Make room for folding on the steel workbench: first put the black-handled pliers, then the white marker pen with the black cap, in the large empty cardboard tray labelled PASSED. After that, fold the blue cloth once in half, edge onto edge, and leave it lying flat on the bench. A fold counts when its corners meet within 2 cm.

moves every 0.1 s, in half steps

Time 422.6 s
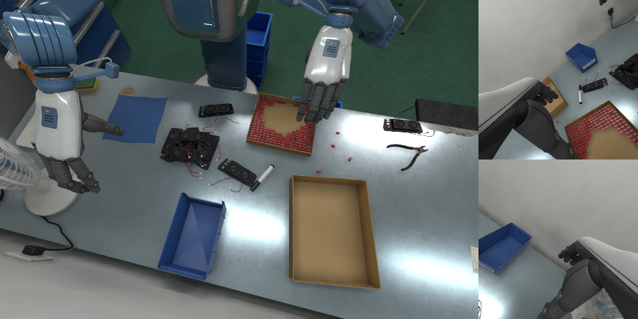C568 R412629299500600501478500402136t521485675i530648677m506649678r482650673l460647646e339612397 L552639355500600500522500598136t521515675i530352677m506351678r482350673l460353646e631645437

R499498503 L499498503
Li499500500m500502500
Li497500500m500527498r500515502l500503502
Li494500500m500563479r501559491l502531509
Li493500499m502577446r502584458l509576494
Lm503554439r503570425l510586454
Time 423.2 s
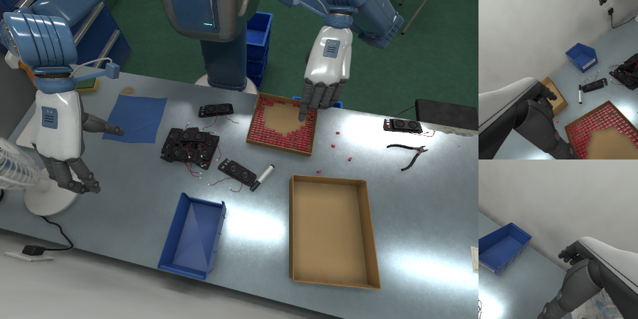C568 R412629299500600501478501402136t521485675i530648677m506649678r482650673l460647646e339612397 L552639355500600500522500598110t521516675i524353677m506416654r483412660l464392655e631645437

Lm502522457r502531435l506554436
Lm501504484l501513452
Lm501501491r501500492l499498479
Li500499500r501500497l501498491
L509500501t500497501i500502500
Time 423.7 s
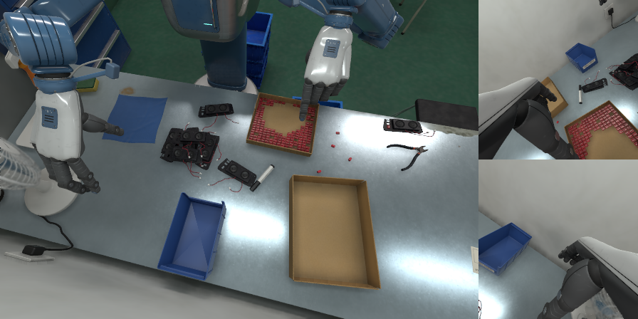C568 R412629299500600501478501402136t521485675i530648677m506649678r482650673l460647646e339612397 L552639355500600500522500598097t521516675i522356678m509438606r486443595l469444586e631645437

L525506499t500493501i500506500
L548516497t500490501i500509500
L569524495t500489501i500509500
L583528492t499490500i499509500
L591532491t499490500i499510500
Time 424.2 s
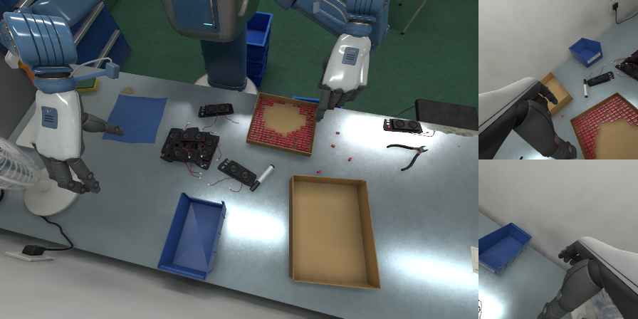C568 R412629299500600501478501402136t521485675i530648677m506649678r482650673l460647646e339612397 L567645354499600500522500598074t521500677i521371678m509438606r486443594l470444585e627660442

L595532490499500498500t500490500i500511500
L596532489t500490500i500511500
L596532489t500489500i500510500
L595534490t500490500i500510494
L596534489499500496500t500491499i500511487
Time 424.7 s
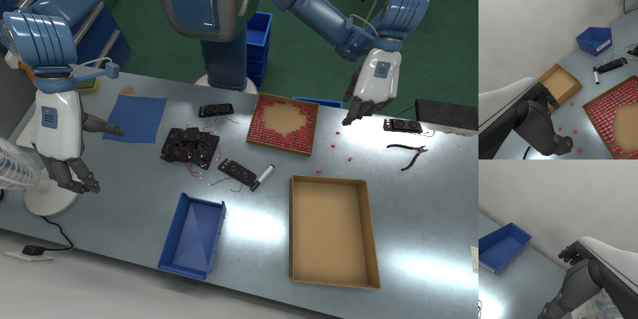C568 R412629299500600501478501402136t521485675i530648677m506649678r482650673l460647646e339612397 L588653351499600500522500598052t521485677i521387677m509438606r486443594l470444585e621673450

L596532489t500491494i501510482
L596532489497498497500t500490487i502509485
L596532489t501491484i502508492
L596532489t500497491i501509497
L596532489t501496491i500503499
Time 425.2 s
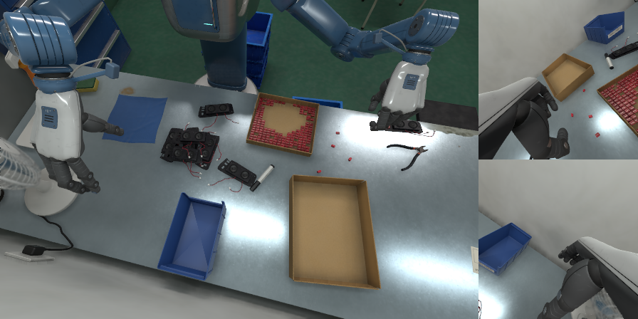C568 R412629299500600501478500402136t521485675i530648677m506649678r482650673l460647646e339612397 L615663348499600499522502598028t522471661i524405657m509438606r486443594l470444585e619678455

L595532490t501494494i500504500
L596532489497500499500t502491495i500502500
L596532489t500498501i500501500
L596534489t500496499i501507497m500500497r500499498l500500499
L595534490t500498499i500501500m499500500r499500500l500501500
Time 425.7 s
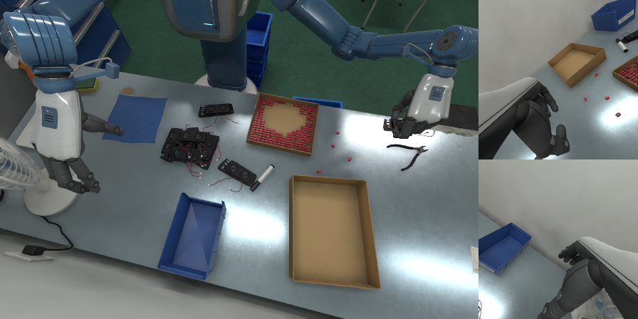C568 R412629299500600501478500402136t521485675i530648677m506649678r482650673l460647646e339612397 L639672345498600498522502598018t523463656i525410655m509438604r486443593l470444584e619677456

L595536490t501497498
L595536490i500499501m500500501r500500501l500500501
L592538489497498497500t501492497i501508497m500500497r500499498l501499498
L588538490t501499500i500499500m500499500r500499500l501500500
L584538490t500500501m500500501r500500501
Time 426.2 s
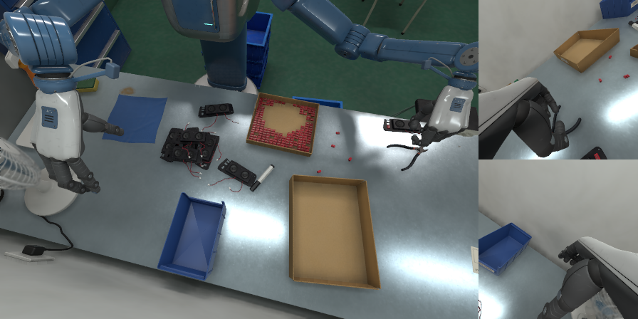C568 R412629299500600501478500402136t521485675i530648677m506649678r482650673l460647646e339612397 L660682342497600498522503598011t524457653i525412655m509438603r486443592l470444584e622674454

L570532493i499496501
L554526495
L533514496
hold
L500496500499500496500
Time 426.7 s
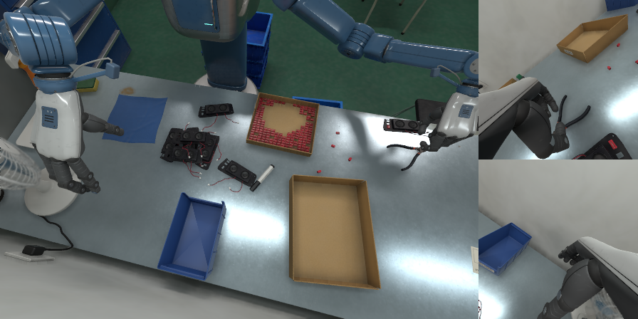C568 R412629299500600501478500402136t521485675i530648677m506649678r482650673l460647646e339612397 L672688341498600497521503598015t524460655i524408656m509438605r486443594l470445585e623671451

hold
hold
hold
hold
L499494503
hold
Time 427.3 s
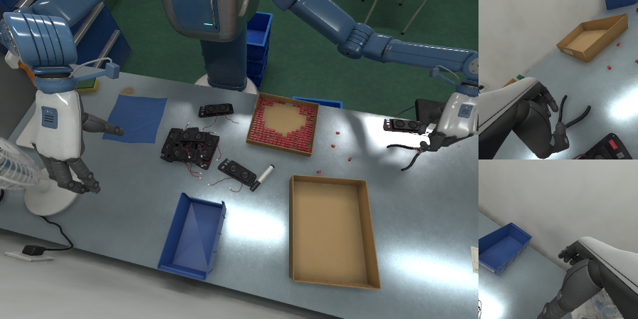C568 R412629299500600501478501402136t521485675i530648677m506649678r482650673l460647646e339612397 L672688340499600497522503598015t524460655i524408656m509438605r486443594l470445585e623671452

hold
hold
L498516501500502500500
L499540498
L499566498500504500500e492514501
L499572498500504500500
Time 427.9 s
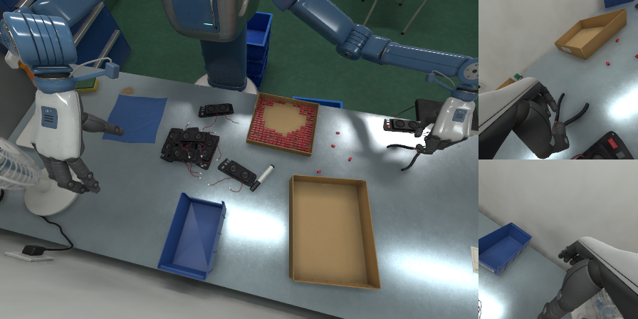C568 R412629299500600501478501402136t521485675i530648677m506649678r482650673l460647646e339612397 L672695340499600497523503597015t524460655i524408656m509438605r486443594l470445585e622673452

L498564501
L496546501
L497532503
L499522503
L499512503
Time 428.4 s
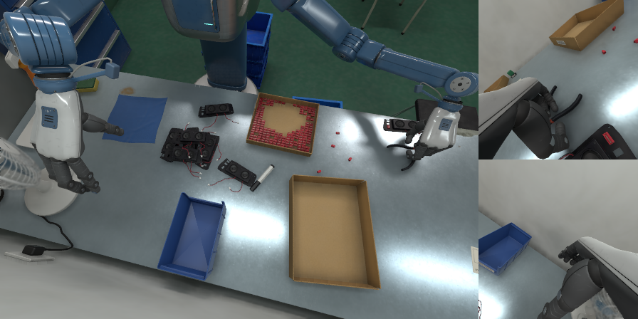C568 R412629299500600501478501402136t521485675i530648677m506649678r482650673l460647646e339612397 L672707340499600497524503597015t524459654i524408656m509438605r486443594l470445585e620676453

hold
Lt500500501
Li500499501
hold
Lt500495501i500502501
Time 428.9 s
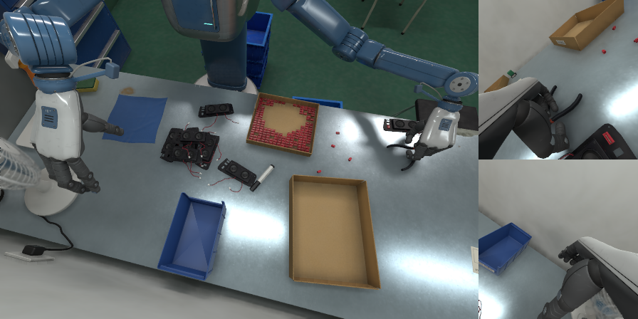C568 R412629299500600501478501402136t521485675i530648677m506649678r482650673l460647646e339612397 L672707340499600497524503597015t524459654i525408656m509438605r486443594l470445585e620676453

L499504503t500497500i500502500
L499502503t501492498i501507498m500500496r500499496l500499497
L499500503t502488495i502512495m500501495r500500496l501500496
L499498503t502487495i502512495m500500495r500500496l501499496
L498494501t501490497i502509497m500500495r500500496l501499496
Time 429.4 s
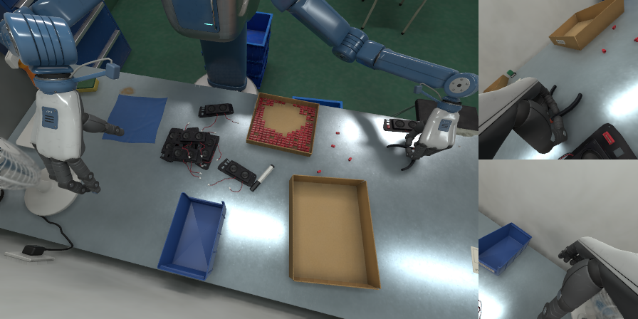C568 R412629299500600501478501402136t521485675i530648677m506649678r482650673l460647646e339612397 L672708340499600497524503597000t526446650i526419652m509439600r486443589l470444581e620676453

L499490503t500494499i501507499m500500495r500500496l501499496
Lt500493498i501508498m500500496r500499496
L499490503t500491497i501510497m500500496r500499496l500499497
L498484501t501489496i502511496m500500496r499499496l500499497
L498474501m500499496r499499496l500499497
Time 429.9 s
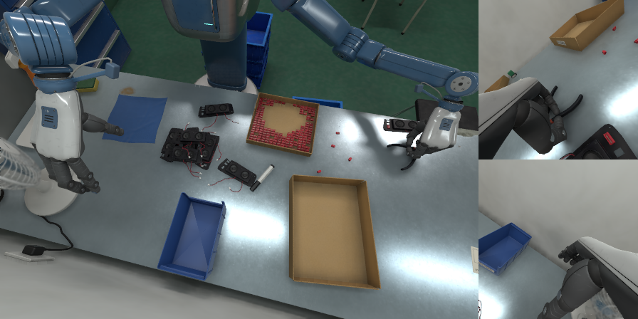C568 R412629299500600501478501402136t521485675i530648677m506649678r482650673l460647646e339612397 L672706340499600497524503597000t525445653i526420655m509439592r486442583l470442575e620676453

L499466503t501487494i502512494r499499497l500499497
L499454503t501487494i502513493m500498498
L499438503i502513493m500498498r500498498l500499498
L498432501
L499438503
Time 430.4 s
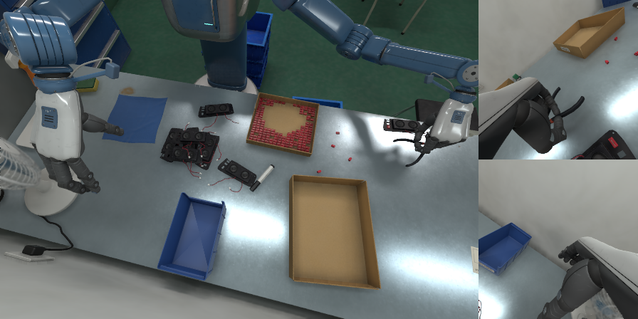C568 R412629299500600501478501402136t521485675i530648677m506649678r482650673l460647646e339612397 L672694340499600497524503597000t525445653i526420656m509436589r486440580l469441572e622672452

L499456503
hold
hold
hold
hold
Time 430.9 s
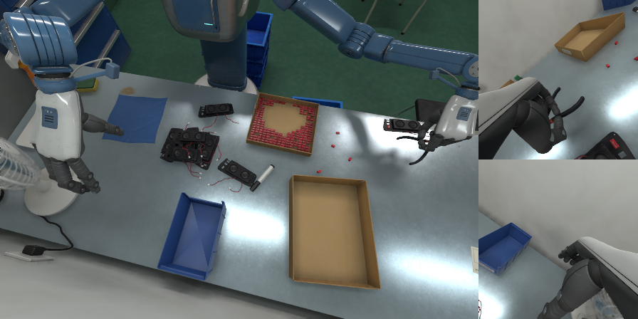C568 R412629299500600501478501402136t521485675i530648677m506649678r482650673l460647646e339612397 L672690340499600497524503597000t525445653i526420656m509436589r486440580l469441572e623670451

L496474501
L490452497
L473430480
L454430464
L433448447500498500500
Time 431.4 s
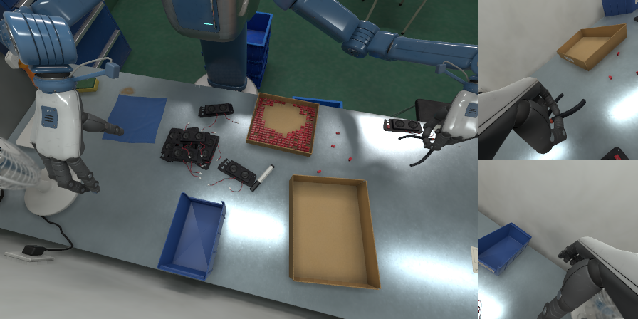C568 R412629299500600501478500402136t521485675i530648677m506649678r482650673l460647646e338612397 L668680336499600497524503597000t525446654i526421655m509436589r486440580l469441572e625666448

L418470435500494500500
L409488430500490500500e497496475
L408492428498488501500
L409496430496486501500
L410494427496484501500
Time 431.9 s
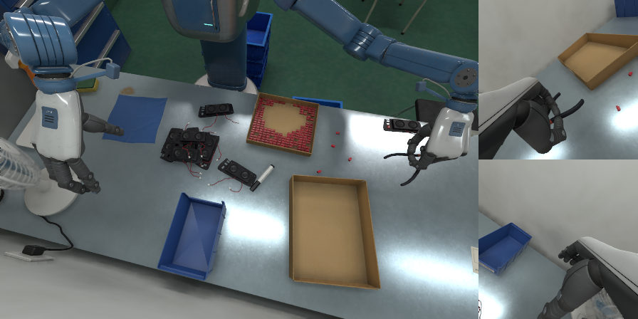C568 R412629299500600501478501402136t521485675i530648677m506649678r482650673l460647646e339612397 L647676318500600499516501599000t524446654i526422655m509436589r486440580l469441572e625664442

L408496428496484501500t503486492i502511494r499499499
L408494428496484500500
L408496428496484500500
L408494428496482501500
L408496428496482501500
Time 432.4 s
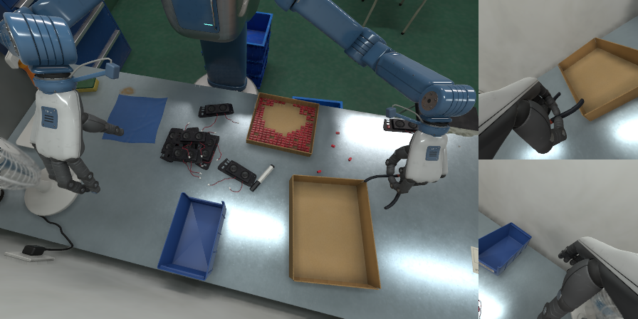C568 R412629299500600501478501402136t521485675i530648677m506649678r482650673l460647646e339612397 L623676298500600499500501600000t525446654i526422655m509436589r485439579l469441572e623660431

L406494427496482500500
L406496427496482500500
L406494427494482500500
L408494426496484501500
L406494427496484501500
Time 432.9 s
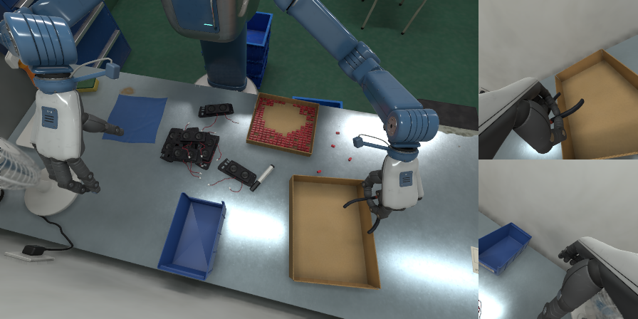C568 R412629299500600501478501402136t521485675i530648677m506649678r482650673l460647646e339612397 L601676279500600499485501599000t525446654i526422655m509436589r485439579l469441572e614661412

L406494427496486500500
L406498429496486500500
L409510430497488499500
L415530434497490499500
L431560449497494499500
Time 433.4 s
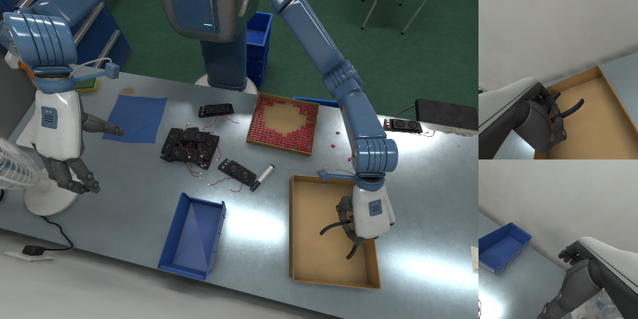C568 R412629299500600501478501402136t521485675i530648677m506649678r482650673l460647646e339612397 L580681261500600499474501597000t525446654i526422655m509436589r485439579l469441572e596664393

L452584465497496499500
L477594483
L488588496
L499566503
L497546503
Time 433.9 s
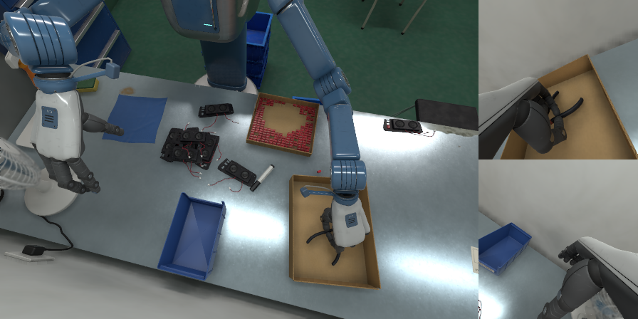C568 R412629299500600501478500402136t521485675i530648677m506649678r482650673l460647646e339612397 L575701257501600498473502596000t525446654i526422655m509436589r485439579l469441572e589672393

L499532503t503485491i502510495r500499500
L497526503
L499516503
hold
L501498502
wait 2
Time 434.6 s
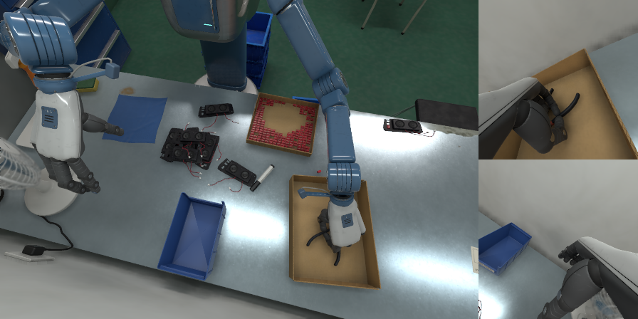C568 R412629299500600501478501402136t521485675i530648677m506649678r482650673l460647646e339612397 L575706257501600497473503596000t526446654i527422654m509436589r486439579l469441572e589674394

hold
Lt501488494i501507497
Lt500496498i500503499
Lt500501500i500499500
hold
L499496503t500501500i500499500
Lt500501500i500499500
Lt500503500i500497500
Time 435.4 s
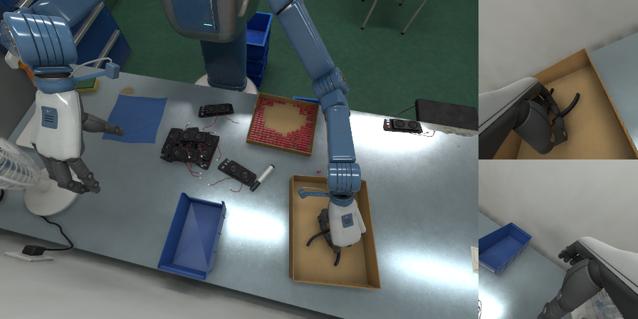C568 R412629299500600501478501402136t521485675i530648677m506649678r482650673l460647646e339612397 L575706257501600498473502596000t526448655i526420655m509436589r486439579l469441572e589674394

Lt500508500i499492500m500501505r500502503l501502503
Lt499510500i498489501m500501508r500501505l500502505
Lm500501508r500504506l501503508
Li499496502m500500509r500502508l501502507
Li500499501m500500508r500500505l501500504
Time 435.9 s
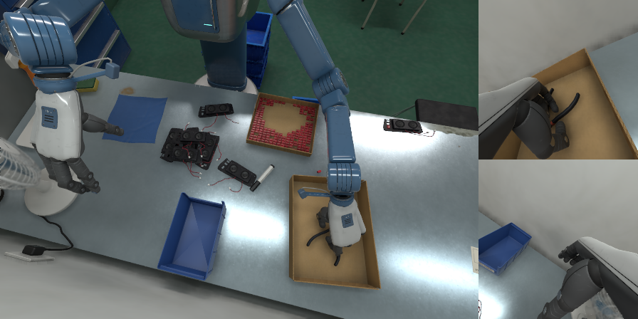C568 R412629299500600501478501402136t521485675i530648677m506649678r482650673l460647646e339612397 L575706257501600498473502596014t525458654i524409656m509438600r486443588l469444581e589674394

Lm500500503r500499505l501500502
Lm500500503r500500503l500500503
L499492503r500500503
L499476503r500501502
L497454503t499501500i499498500m500500501r500501502l501500501
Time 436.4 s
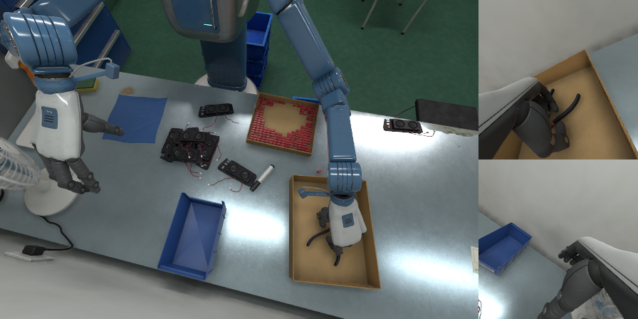C568 R412629299500600501478501402136t521485675i530648677m506649678r482650673l460647646e339612397 L575704257501600498473502596014t525459655i525409656m509438605r486442593l469444584e589674394

L493426509498496501500t499504500i499496500
L484410519500494500500
L470406533500488500500
L454412548502482499500
L441430563502476499500
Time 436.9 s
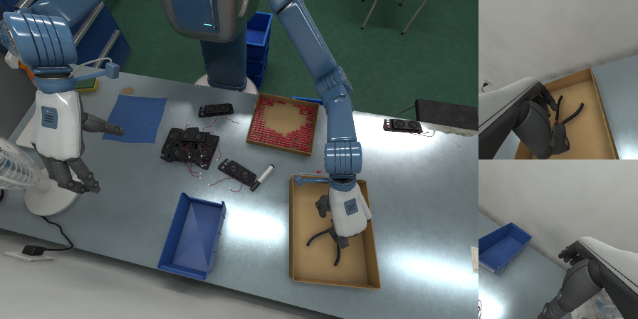C568 R412629299500600501478501402136t521485675i530648677m506649678r482650673l460647646e339612397 L570685263501600496465504594020t524462655i524405657m509438605r486443594l470444584e590670392

L431446571502474499500
L423464579504472500500
L422476581504470500500e467516487
L421486584504470500500e463518488
L424494580504472500500e458520486
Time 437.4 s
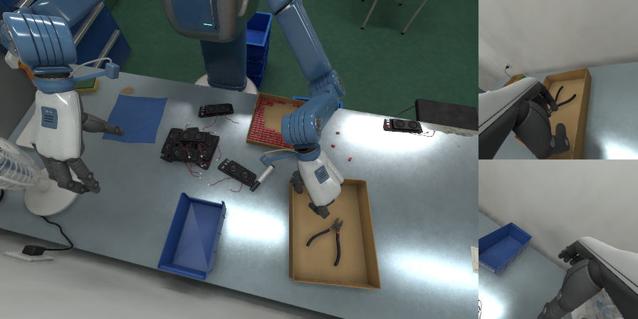C568 R412629299500600501478501402136t521485675i530648677m506649678r482650673l460647646e339612397 L553676281501600495443505582020t524462655i524405657m509438605r486443594l470444584e585675392

L436498567506478500500e460518485
L452502548506486500500e477502485
L462500536504490499500e521460483
L464500535504490500500e562414483
L466500539504490500500e573388479
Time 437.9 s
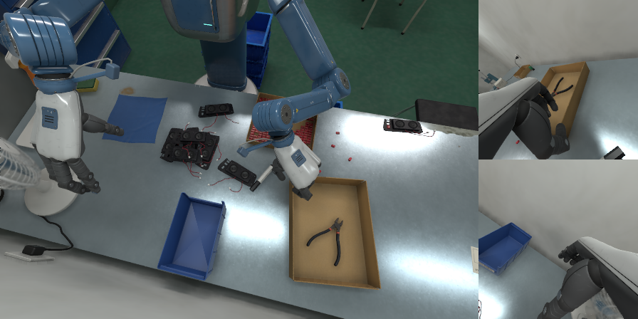C568 R412629299500600501478501402136t521485675i530648677m506649678r482650673l460647646e339612396 L539677294503600496431505572020t524462655i524405657m509438605r486443594l470444584e587670390

L460504547503490503500e562382478
L452508555503490503500e547388478
L449512558503490503500e529398476
L445522564e513422478
L448536560e502450482
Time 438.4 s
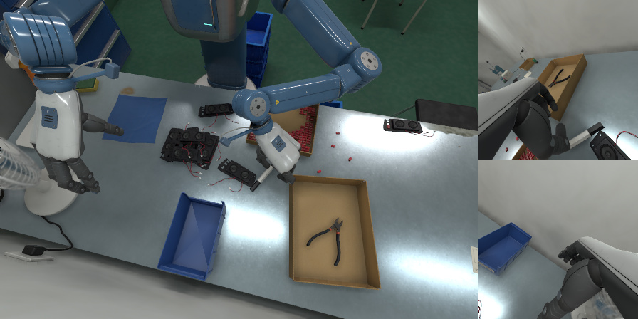C568 R412629299500600501478501402136t521485675i530648677m506649678r482650673l460647646e339612397 L527681308503600497426505567020t524463655i524405657m509438605r486443594l470444584e599644386

L461544545505500502500e498478490
L479540523e493498494
L491526510503500501500e494500496
Le497502497
hold
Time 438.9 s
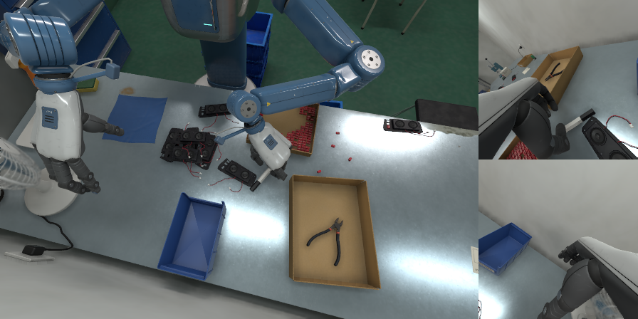C568 R412629299500600501478501402136t521485675i530648677m506649678r482650673l460647646e339612396 L524688312503600498425504567020t524463655i524405657m509438605r486443594l470444584e599641385

hold
hold
hold
L499518503500502500500
L498540505500504500500
L498564505501504502500
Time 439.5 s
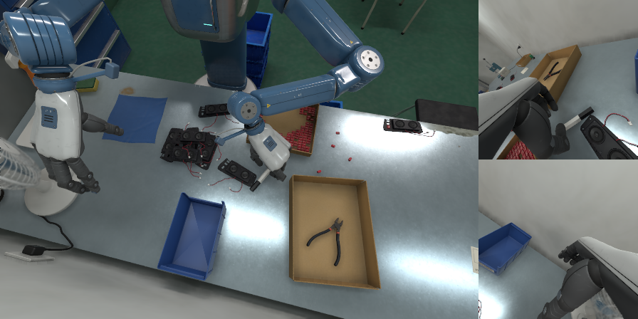C568 R412629299500600501478501402136t521485675i530648677m506649678r482650673l460647646e339612397 L523691312502600498426503568020t524463655i524405657m509438605r486443594l470444584e599643385

L499572503500504500500
L499564503500504500500
L499546503
L499530503
L499522503e498506501
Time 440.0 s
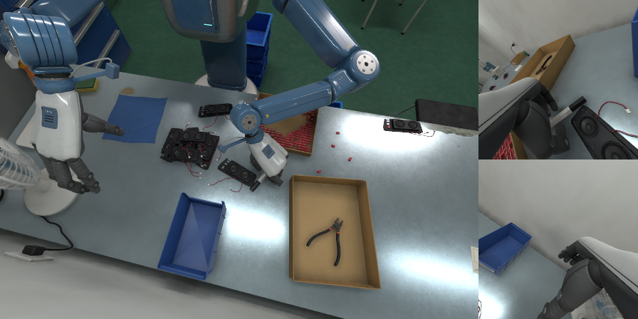C568 R412629299500600501478501402136t521485675i530648677m506649678r482650673l460647646e339612396 L523706312502600499428502569020t524463655i524405657m509438605r486443594l470444584e600648388

L499512503
L499502503
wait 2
L499504503
L499508503
L499508503
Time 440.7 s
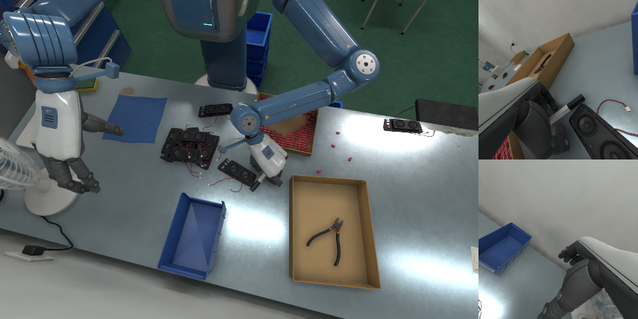C568 R412629299500600501478501402136t521485675i530648677m506649678r482650673l460647646e339612396 L523708312502600498428503569020t524463654i524405656m509438605r486443594l470444584e600648388

Lt500499501
L499508503500500500500
Li500500501
hold
L499506503t501496501i500503501
L499504503i500504501
Lt501493500i501507500
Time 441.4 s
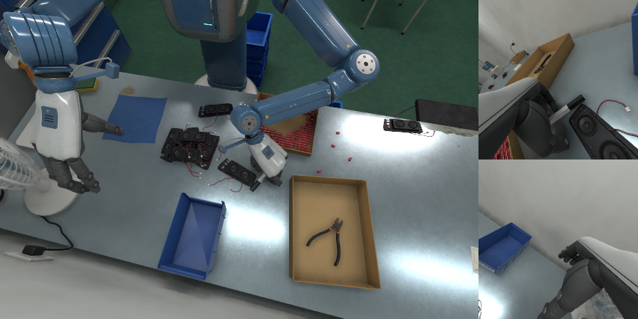C568 R412629299500600501478501402136t521485675i530648677m506649678r482650673l460647646e339612396 L523707312502600498428503569016t524460655i524407656m509438605r486443594l470444584e600648388

L499502503t500492500
L499500503t500492500i501506500
Lt500493501i500504501
Lt500501501i500504501
Lt500505500i500501500
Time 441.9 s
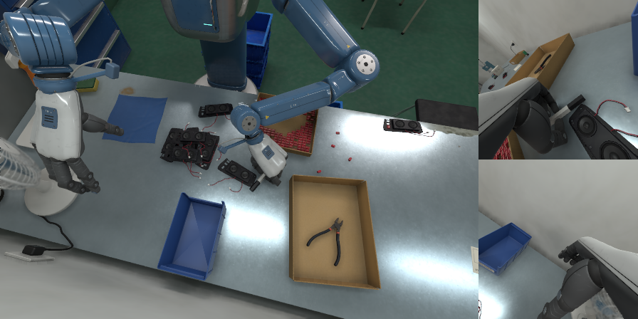C568 R412629299500600501478501402136t521485675i530648677m506649678r482650673l460647646e339612396 L523707312502600498428503569004t524451655i525413657m509438605r486443594l470444584e600648388

Lt501502498i501503498m500500498r500500497l500500498
Lt501497497i501505497m500501495r500500496l501500496
L499494503t501493497i501508497r500500496
L499484503m500500495r500500496l501499496
L499474503m500500495r500500496l501499496
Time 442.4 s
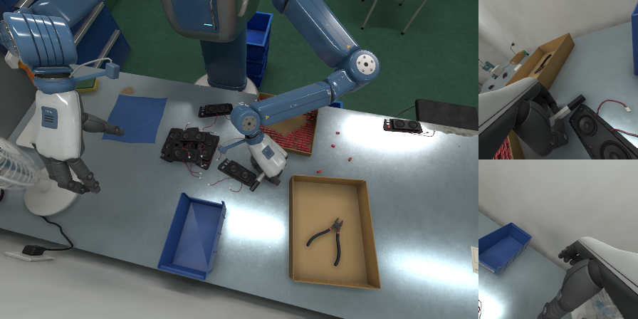C568 R412629299500600501478501402136t521485675i530648677m506649678r482650673l460647646e339612396 L523707312502600498428503569004t525453653i526417655m509439600r486443589l470444580e600648388

L499468503t500494498r500500496
L499456503t501493498m500500496r500499496l500499497
L500442500i501506498m500500496r500499496l500499497
L500434500e498476488
L501442502t501493498m500499496r499499497l500499497
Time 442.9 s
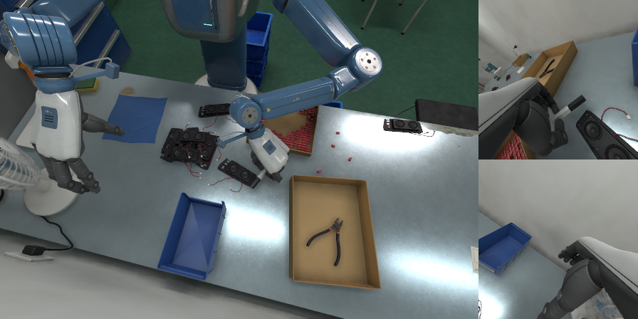C568 R412629299500600501478501402136t521485675i530648677m506649678r482650673l460647646e339612397 L523697312502600498428503569003t524452654i526417656m509438593r486443583l470442575e600645387

L499458503
L499480503i501507497m500498498r499498498l500499498
hold
hold
Lm500500499r500498499
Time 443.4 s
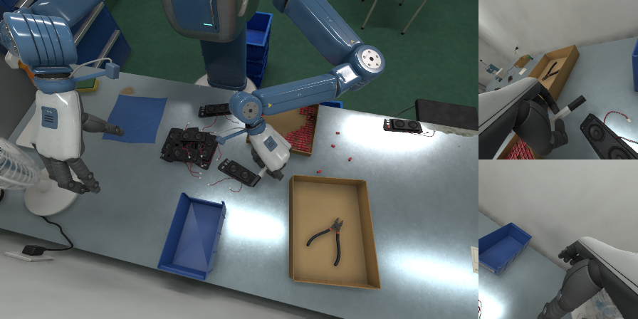C568 R412629299500600501478501402136t521485675i530648677m506649678r482650673l460647646e339612397 L524691312502600498428503569004t524452654i526417656m509436590r486441580l469441573e600642386

L499492503
L501474502
L504452499
L520430486
L541422472
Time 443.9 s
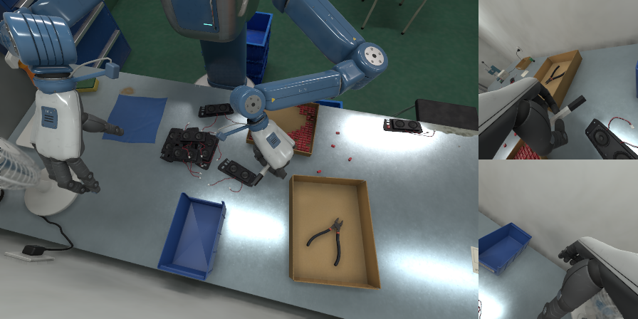C568 R412629299500600501478501402136t521485675i530648677m506649678r482650673l460647646e339612397 L526681310502600498428503569004t524452654i526417656m509436589r486439580l469441572e601640386

L568430453e526460512
L582450445e531464518
L594470438e530472523
L595486436e526484522
L597500433e523486521
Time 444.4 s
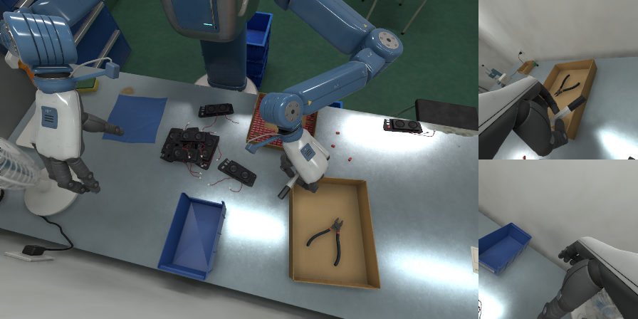C568 R412629299500600501478500402136t521485675i530648677m506649678r482650673l460647646e339612397 L545672297502600499428502569004t524452654i526417656m509436589r486439580l469441572e608631390

L595514436
L590532438
L582552445
L566578455
L552594467
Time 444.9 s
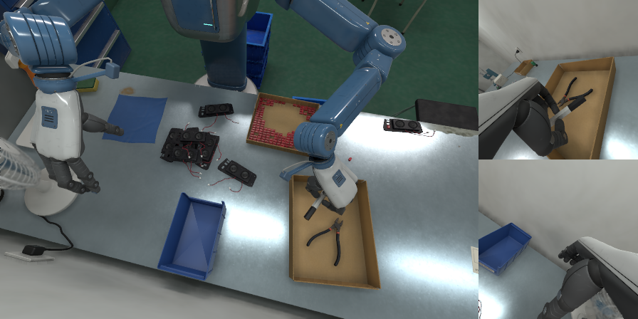C568 R412629299500600500478500402136t521485675i530648677m506649678r482650673l460647646e339612397 L568685281501600500428501569004t524452654i526417656m509436589r486439580l469441572e612632395

L533600479
L517592489e494528502
L506572498e494522500
L499552503e493518498
L497536503
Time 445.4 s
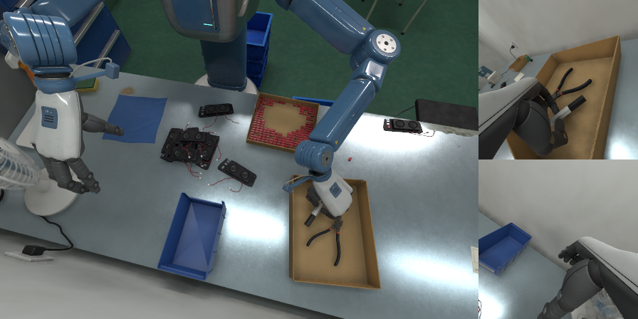C568 R412629299500600501478500402136t521485675i530648677m506649678r482650673l460647646e339612397 L572703279502600499428502569004t524452654i526417656m509436589r486439580l469441572e612637396

L497530503
L499516503
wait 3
Lt500496499i500504499
Lt500501500i500501500
Li500499500
Lt500501500
Li500499500
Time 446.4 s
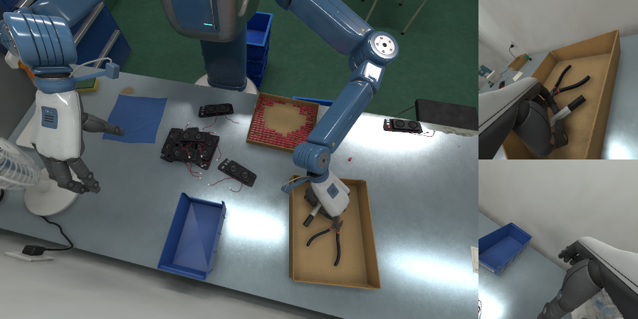C568 R412629299500600501478501402136t521485675i530648677m506649678r482650673l460647646e339612397 L572706279502600498428503569006t524454654i525416656m509436589r486439580l469441572e611639397

Lt500501500i500499500
Lt500505500i499494500m500500501r500500501l500500501
Lt500510500i498489500m500501508r500502506l500501502
Lt500511500i498488500m500503510r500502505l501503507
Lt500509501i499490501m500502511r500502509l501502505
Li499494501m499500508l501503505
